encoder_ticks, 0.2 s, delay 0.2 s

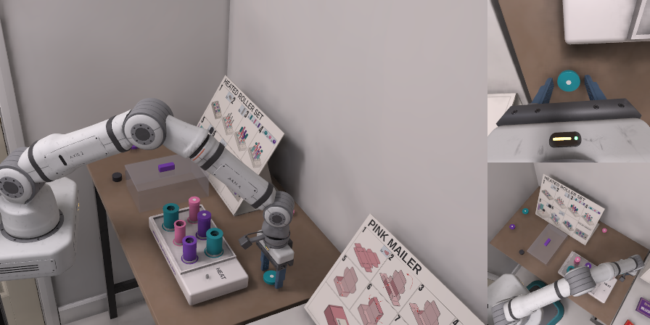R joints 21 54 73 0 53 -39, 683 -237 21, 0 0 -100, -30 95 0, 61. Torso joints 524. Base. Camera 349 -1252 1085, 19 81 -56, 98 -19 5
2286,2666,2873,2052,2651,1606,61,524,0,0,2048

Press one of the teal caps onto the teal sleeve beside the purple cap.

2285,2668,2870,2049,2655,1609,21,524,0,0,2048
